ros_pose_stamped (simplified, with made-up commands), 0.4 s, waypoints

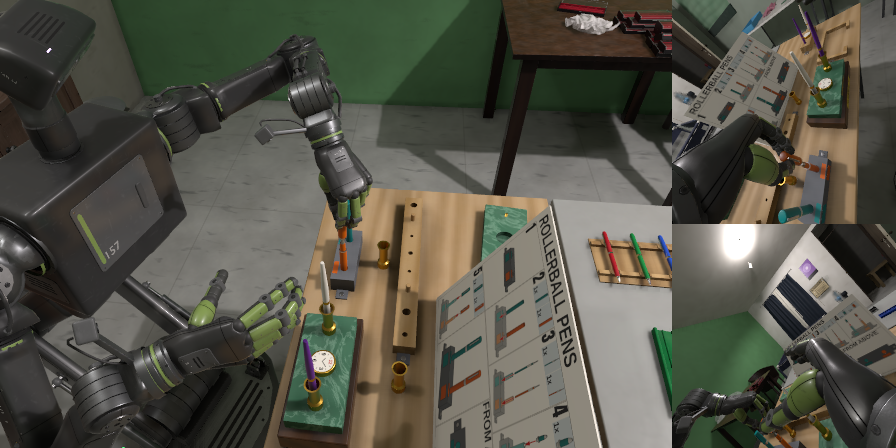R 426 -77 289, -1 100 0, 97 1 24, 96, tips 15 -12 123, 21 106 124, 4 106 125, -13 107 122, -28 104 102. L 427 186 175, 0 0 -100, -83 55 0, 6, tips 15 -35 124, 24 -55 125, 7 -59 125, -10 -43 56, -22 -42 51. Camera 726 -404 801, -34 64 -69, 91 42 -5
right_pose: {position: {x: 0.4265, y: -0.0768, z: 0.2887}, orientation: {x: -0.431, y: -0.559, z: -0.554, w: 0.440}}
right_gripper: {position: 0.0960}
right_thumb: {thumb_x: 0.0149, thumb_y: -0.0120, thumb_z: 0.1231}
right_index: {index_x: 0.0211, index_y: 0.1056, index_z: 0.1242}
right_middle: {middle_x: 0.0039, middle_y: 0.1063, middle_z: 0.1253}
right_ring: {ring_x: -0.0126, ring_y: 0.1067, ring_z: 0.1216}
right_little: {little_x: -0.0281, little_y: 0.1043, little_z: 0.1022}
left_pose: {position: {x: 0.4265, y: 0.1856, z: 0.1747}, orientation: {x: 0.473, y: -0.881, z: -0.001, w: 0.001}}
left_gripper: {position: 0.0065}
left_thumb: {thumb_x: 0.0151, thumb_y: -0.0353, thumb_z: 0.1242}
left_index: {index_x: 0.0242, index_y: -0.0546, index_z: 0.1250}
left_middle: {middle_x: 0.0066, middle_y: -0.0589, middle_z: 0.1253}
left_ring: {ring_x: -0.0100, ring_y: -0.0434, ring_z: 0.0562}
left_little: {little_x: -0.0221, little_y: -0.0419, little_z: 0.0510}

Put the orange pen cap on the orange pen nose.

right_pose: {position: {x: 0.4266, y: -0.0762, z: 0.2886}, orientation: {x: -0.431, y: -0.560, z: -0.555, w: 0.440}}
left_pose: {position: {x: 0.4229, y: 0.1839, z: 0.1707}, orientation: {x: 0.473, y: -0.881, z: -0.005, w: -0.016}}
left_gripper: {position: 0.0000}
left_thumb: {thumb_x: 0.0159, thumb_y: -0.0460, thumb_z: 0.1209}
left_index: {index_x: 0.0232, index_y: -0.0508, index_z: 0.1237}
left_middle: {middle_x: 0.0060, middle_y: -0.0525, middle_z: 0.1226}
left_ring: {ring_x: -0.0103, ring_y: -0.0427, ring_z: 0.0560}
left_little: {little_x: -0.0215, little_y: -0.0415, little_z: 0.0509}
